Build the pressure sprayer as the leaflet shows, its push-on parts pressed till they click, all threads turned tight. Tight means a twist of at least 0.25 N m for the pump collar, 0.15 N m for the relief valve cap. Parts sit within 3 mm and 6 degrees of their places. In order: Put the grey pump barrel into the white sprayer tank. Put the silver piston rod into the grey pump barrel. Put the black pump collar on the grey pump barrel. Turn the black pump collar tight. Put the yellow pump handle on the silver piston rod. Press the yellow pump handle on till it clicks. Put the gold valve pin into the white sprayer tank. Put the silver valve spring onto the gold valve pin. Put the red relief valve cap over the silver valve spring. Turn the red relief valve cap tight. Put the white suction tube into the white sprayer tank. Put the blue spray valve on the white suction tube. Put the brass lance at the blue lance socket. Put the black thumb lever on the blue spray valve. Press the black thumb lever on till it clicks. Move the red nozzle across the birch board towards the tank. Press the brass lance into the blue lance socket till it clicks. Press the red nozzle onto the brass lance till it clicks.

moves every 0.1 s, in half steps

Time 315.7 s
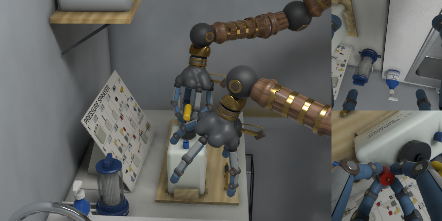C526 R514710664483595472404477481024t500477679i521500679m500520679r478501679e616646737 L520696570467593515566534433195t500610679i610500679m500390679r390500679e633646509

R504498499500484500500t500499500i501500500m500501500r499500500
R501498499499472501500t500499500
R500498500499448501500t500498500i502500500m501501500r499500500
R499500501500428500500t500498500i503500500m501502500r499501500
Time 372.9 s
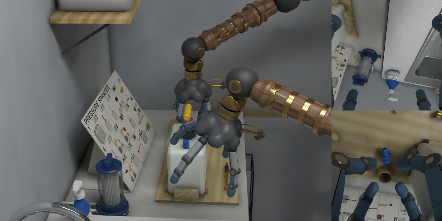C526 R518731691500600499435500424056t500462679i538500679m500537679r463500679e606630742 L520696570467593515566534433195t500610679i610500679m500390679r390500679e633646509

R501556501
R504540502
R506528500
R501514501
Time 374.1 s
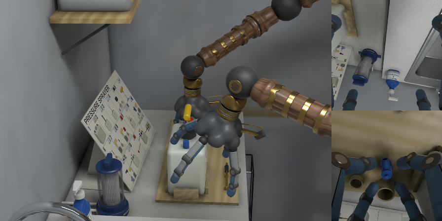C526 R518746692500600500435500424056t500462679i538500679m500537679r463501679e605635733 L520696570467593515566534433195t500610679i610500679m500390679r390500679e633645509

R503538500
R501530499500500500500
R501520501
R504512502
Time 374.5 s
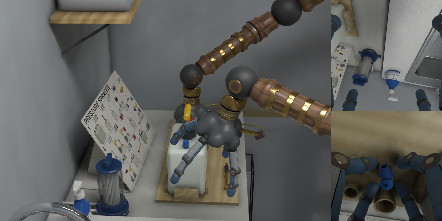C526 R518754691501600500435500424056t500462679i538500679m500537679r463500679e604638728 L520696570467593515566534433195t500610679i610500679m500390679r390500679e633645509

R504506502
hold
hold
R503498500t500502500i497500500m500497500r504500500
R503500500t500504500i495500500m500495500r506500500
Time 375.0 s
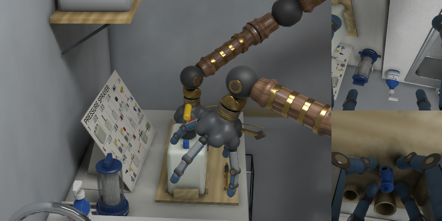C526 R518755692500600500435500424055t500462679i537500679m500537679r463500679e605638727 L520696570467593515566534433195t500610679i610500679m500390679r390500679e633646509

Rt500504500i495500500
Rt500504500i495500500m500495500r506500500
Rt500504500i495500500m500495500r506500500
Rt500504500i495500500m500495500r506500500
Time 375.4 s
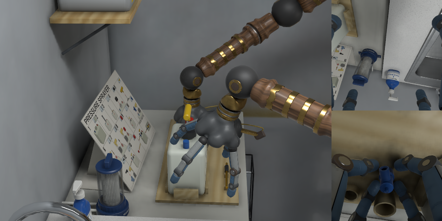C526 R518755691500600500435500424045t500467679i532500679m500532679r470500679e605638727 L520696570467593515566534433195t500610679i610500679m500390679r390500679e633646509

Rt500504501i494500500m500495500r506500500
Rt500504501i494500500m500495500r506500500
Rt500505500i494500500m500495500r506499500
Rt500506500i494500500m500495500r507499500
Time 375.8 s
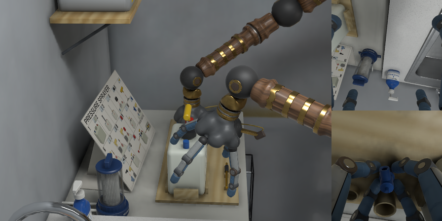C526 R518755692500600500435500424033t500473679i525500679m500526679r477500680e605638727 L520696570467593515566534433195t500610679i610500679m500390679r390500679e633646509

Rt500506499i494500499m500494499r507500499
Rt500506500i499500499m500494500r502500499
Rt500501499i497500498m500499499r504500498
R504498502t500511494i481500490m500484491r520500489
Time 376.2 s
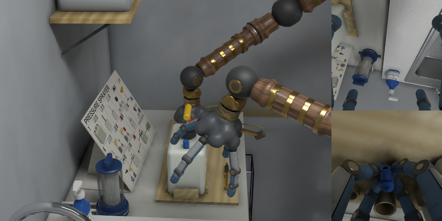C526 R518755692500600500435500424025t500478680i524500680m500522680r479500680e605638727 L520696570467593515566534433195t500610679i610500679m500390679r390500679e633646509

R504490502t500521486i466500479m500469479r535500477
R503478500t500528481i457500469m500460470r544500467
R501460501t500527482m500461471e494482520
R503444503e492476530
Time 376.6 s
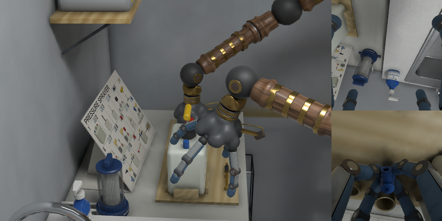C526 R518750692500600500435500424021t500480677i521501679m500521678r481500679e605636730 L520696570467593515566534433195t500610679i610500679m500390679r390500679e633646509

R503422500t500526483r542500468
R503408500i459499470
R503398500
R503396500e491458537
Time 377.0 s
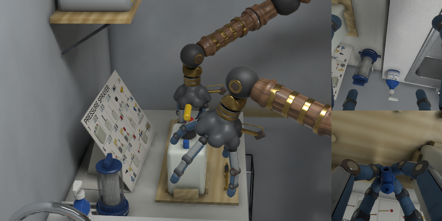C526 R518732692500600500435500424021t500480677i521500678m499521678r481500679e605631741 L520696570467593515566534433195t500610679i610500679m500390679r390500679e633646509

R503402500e487456529
R501412501
R503428500
R502440496499504499500
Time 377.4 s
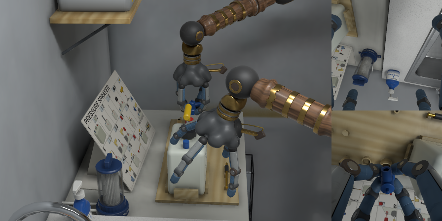C526 R518714692500600500435500424021t500480677i521500678m499521678r481500679e604623748 L520696570467593515566534433195t500610679i610500679m500390679r390500679e633645509

R500446480499514499500
R499446465501524499500
R497440448501536499500e472478471
R494434436500548500500e468476464
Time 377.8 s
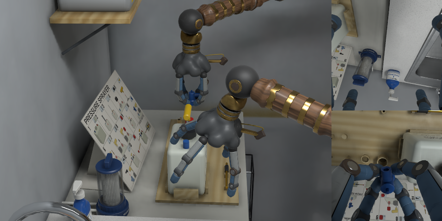C526 R517701684501600500422501437021t500480677i521500678m499520678r481500679e601619745 L520696570467593515566534433195t500610679i610500679m500390679r390500679e633645509

R495434431500554500500e468480458
R496440429500556500500e469484453
R496444432500556500500
R495448433500556500500
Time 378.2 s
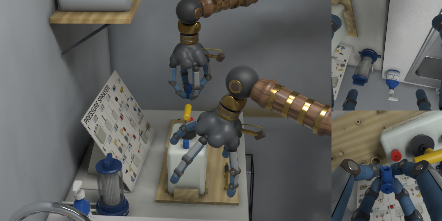C526 R515689670500600500405500469021t500480677i521500678m499520678r481500679e595616736 L520696570467593515566534433195t500610679i610500679m500390679r390500679e633646509

R496454432500556500500m502461471r542501468
R496458429500556500500
R495466428499558501500e475488436
R495474425499558501500e477486436
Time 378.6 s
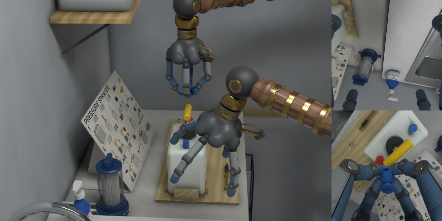C526 R513679653501600500402501518021t500480677i521500679m500521678r481500679e589613724 L520696570467593515566534433195t500610679i610500679m500390679r390500679e633646509

R495488422501556501500e481490427
R495506422501556501500e485498420
R496532429499556501500
R497558442499556501500
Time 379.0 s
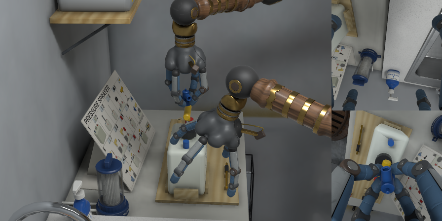C526 R511680636501600500418501558021t500480677i521500679m500521678r481500679e586613708 L520696570467593515566534433195t500610679i610500679m500390679r390500679e633646509

R498576460500552503500
R501580477500544503500
R504574490500534503500e509524469
R504562499500526503500
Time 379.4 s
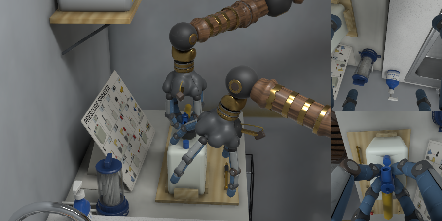C526 R510697629501600501443500582021t500480677i521500679m500521678r481500679e588620698 L520696570467593515566534433195t500610679i610500679m500390679r390500679e633646509

R504544502499516501500
R504530502
R503514500
hold
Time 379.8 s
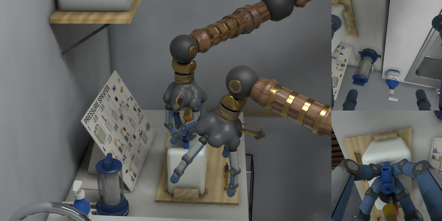C526 R510705629501600500449501586021t500480677i521500679m500521678r481500679e590622696 L520696570467593515566534433195t500610679i610500679m500390679r390500679e633646509

hold
hold
R506504503503494503500
R506512503506490506500
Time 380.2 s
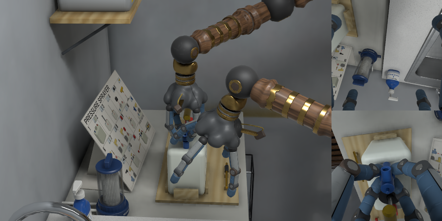C526 R510706630499600501446499584021t500480677i521500679m500521678r481500679e590623697 L520696570467593515566534433195t500610679i610500679m500390679r390500679e633646509

R506514500
R506512500
R504508502
R503504503
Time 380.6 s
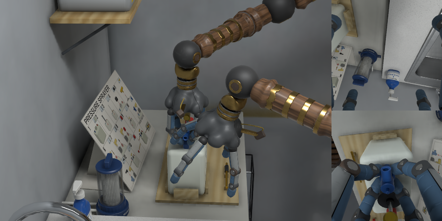C526 R511708630498600502445497583021t500480677i521500679m500521678r481500679e591624696 L520696570467593515566534433195t500610679i610500679m500390679r390500679e633646509

R503506503
R504512502
R504516502
R504520502
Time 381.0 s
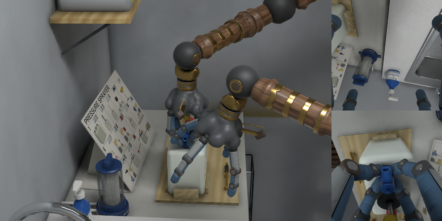C526 R511709629498600502445497583021t500480677i521500678m500520678r481500679e591624695 L520696570467593515566535433195t500610679i610500679m500390679r390500679e633646509

R504524502
R503528503i459500470m500462472r542500469
R503532503
R503532503
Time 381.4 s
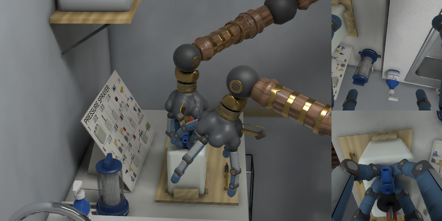C526 R510711629498600502445497583021t500480677i521500678m500520677r481500679e591625694 L520696570467593515566535433195t500610679i610500679m500390679r390500679e633646509

hold
hold
R503516503
R503506503
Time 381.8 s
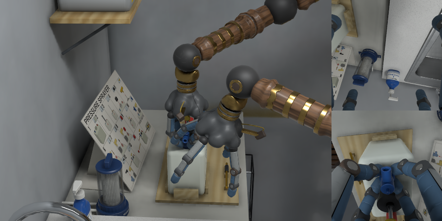C526 R510711629498600502445497583021t500480677i521500678m500520677r481500679e591625694 L520696570467593515566535433195t500610679i610500679m500390679r390500679e633646509

R503504503
hold
R506504503
hold
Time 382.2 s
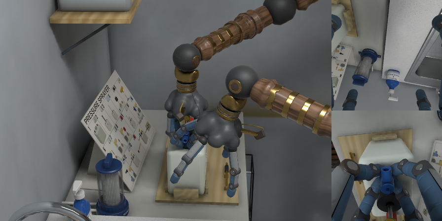C526 R510711629498600502445497583021t500480677i521500678m500520677r481500679e591625695 L520696570467593515566534433195t500610679i610500679m500390679r390500679e633646509

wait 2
R504502502t500520488i468500480m500470481r533500478 Lt500497500i497500500m500503500r503500500
Rt500507496i488500494m500489494r512500494 Lt500492500i491500500m500509500r509500500
R504500502t500499500i501500500m500501500r499500500 Lt500488500i488500500m500512500r512500500
Rt500499500 Lt500490500i489500500m500511500r511500500
R504500502t500499500i501500500m500501500r499500500 Lt500492500i489500500m500511500r511500500
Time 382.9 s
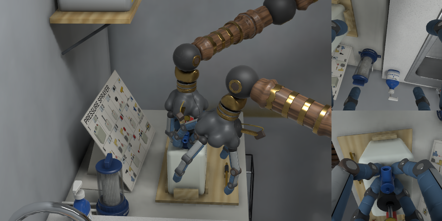C526 R510711630498600502445497583025t500478678i523500679m500522678r479500679e591625695 L520696570467593515566534433176t500598679i598500679m500402679r402500679e633646509

R504496502t500498499i501500499m500501499r499500499 Lt500495500i489500500m500511500r511500500
R504486502t500494500i505500500m500505500r494500500 Lt500495500i489500500m500511500r511500500
R504472502t500489500i510500499m500511500r487500499e490482501 L504498504t500494500i489500500m500511500r511500500
R504454502t500491501i509500500m500509501r489500500 L508502514497500500500t500493500i489500500m500511500r511500500
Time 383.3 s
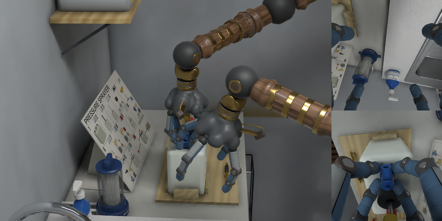C526 R510708629498600502445497583036t500472678i528500678m500527678r474500679e590624696 L520696570467593515566534433156t500591679i585500679m500415679r415500679e633646509

R503440503t500496501i505500500r493500500 L512508530496500501500t500492500i489500500m500511500r511500500
R506432503497494503500 L517512547493500501500t500491500i489500500m500512500r511500500
R507424510497490506500 L521518560490500501500t500491500i488500500m500512500r512500500
R509420527495482513500e498488565 L525524576489500503500t500491500i488500500m500512500r512500500
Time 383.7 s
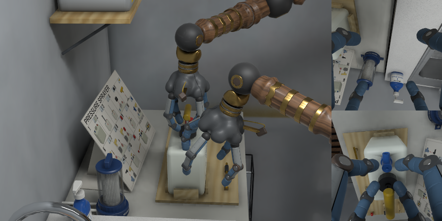C526 R511694630495600501442497581045t500467679i533500678m500532679r467500679e589621703 L523699579466593510566532432132t500580679i572500679m500429679r428500679e630649512

R513420548495476518500e508494592 L530528587489500503500t500491500i488500500m500512500r512500500
R519440573495474521500e524508607 L532530594491502503500t500491500i488500500m500512500r512500500e465534536
R522468587497472520500e538518610 L532532594t500489500i488500500m500512500r512500500e469530537
R522494592500470520500e547524604 L532534591500504503500t500488500i488500500m500512500r512500500e479532539
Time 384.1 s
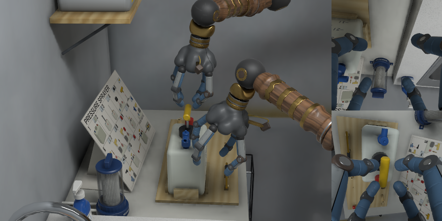C526 R513681644480598495428488569045t500467679i533500678m500532679r467500679e595623727 L529706599464593505565529429106t500569679i557500679m500443679r442500679e624657520

R522510592504470518500e551524597 L532536588504506502500t500488500i487500500m500513500r513500500e486532538
R523520588508470517500e553520588 L532538586507506499500t500488500i487500500m500513500r513500500e488530536
R521526585510468516500e553516579 L530538587509506497500t500487500i487500500m500513500r513500500e488528539
R519532584512468513500e552510572 L529540588507506496500t500487500i487500500m500513500r513500500e485530545
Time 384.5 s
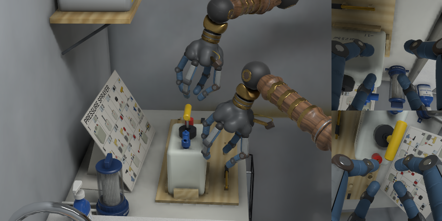C526 R517684664467594494416475549045t500467679i533500678m500533679r467500679e607628748 L535714619465593510562531428076t500553679i542500679m500458679r457500679e621663528

R519536584514470512500e549506566 L528544587506506494500t500487500i487500500m500513500r513500500e482534553
R518540582515470510500e545500559 L528546587504504490500t500487500i488500500m500511500r512500500e480538563
R518540580517468506500e540494553 L526546586499504487500t500487499i493500499m500507499r507500499e477540577
R517542578517468503500e534488548 L526550583493504484500t500487499i496500499m500504499r504500499e477542591
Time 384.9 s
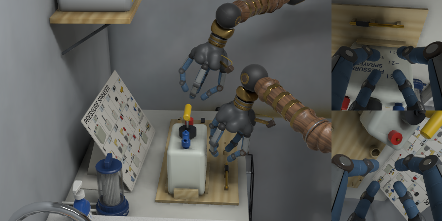C526 R520693682462592496410464524045t500467679i533500678m500533679r467500679e618628762 L541725638471595513561529426046t500537679i529500679m500471679r471500679e617671542

R515544577517468500500e530484543 L524556577491504481500t500496498i492500497m500508497r508500497e479542600
R515544577517468498500e523482539 L520556567489502483500t500488494i477500489m500523489r523500489
R517546575516468493500e519480534 L517554553488500487500t500497500i500500501m500500501r500500501
R514548575514468492500e516478529 L512552533488500490500t500494498i494500497m500506497r506500497
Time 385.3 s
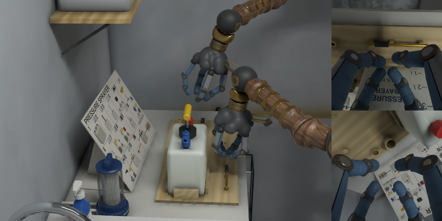C526 R523704699464593498407464496045t500467679i533500678m500533679r467500679e624624771 L545738652484599505563514424020t500525675i515500673m500485673r485500673e614679562

R514548575513468490500e511478523 L509546519492502491500t500488495i487500492m500513492r513500492
R514550572512468486500e507478519 L504536507t500502502i508500503m500492503r492500503
R512552574510468485500e501482513 L503526500
R511554572506468483500e498486507 L500514497
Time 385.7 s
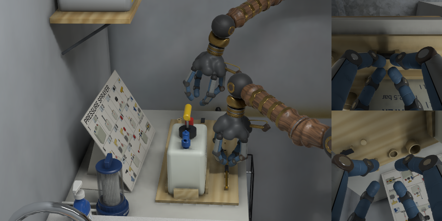C526 R526715716473596499408474470045t500467679i533500678m500533679r467500679e627620775 L546746655488599501563509423025t500524677i520500676m500480676r480500676e614680568

R511556575503470483500e493492501 Lt500503502
R511558575500470480500 L501498499
R512562574498470480500
R510562568495472483500
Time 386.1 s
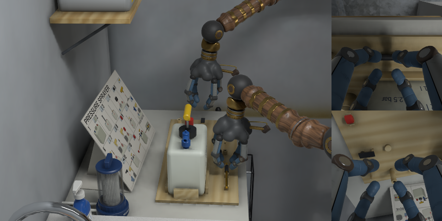C526 R529729732488599494415486449045t500467679i533500678m500533679r467500679e626620775 L546747655488599502563509423034t500527679i527500679m500473679r473500679e614680568

R509558558495476486500
R509552544496482490500
R508546531496488493500
R505536514499494496500e484514474
